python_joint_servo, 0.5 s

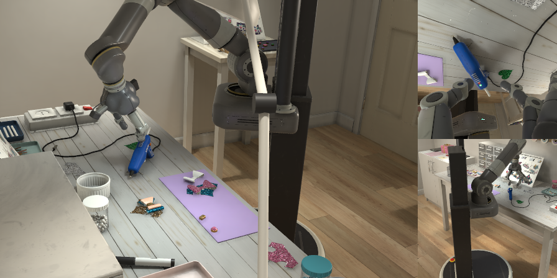R joints -17 45 52 89 -70 110 83, 391 356 868, -15 -41 -90, 76 -63 16, 56, tips 0 -41 175, 30 125 156, 0 38 178, -30 125 157. Torso joints 613. Base. Camera 74 1805 1478, 5 -92 -39, -100 -8 4
arm.servo_j([-0.303, 0.780, 0.901, 1.557, -1.225, 1.924, 1.440])
arm.gripper.move(0.056)
arm.move_thumb(0.000, -0.041, 0.175)
arm.move_index(0.030, 0.125, 0.156)
arm.move_middle(0.000, 0.038, 0.178)
arm.move_ring(-0.030, 0.125, 0.157)
torso.move(0.613)
base.move(0.000, 0.000, 0.000)

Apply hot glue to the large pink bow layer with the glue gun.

arm.servo_j([-0.202, 0.734, 1.068, 1.711, -1.200, 1.700, 1.122])
arm.gripper.move(0.057)
arm.move_thumb(0.000, -0.042, 0.175)
arm.move_index(0.030, 0.126, 0.156)
arm.move_middle(0.000, 0.039, 0.178)
arm.move_ring(-0.030, 0.124, 0.157)
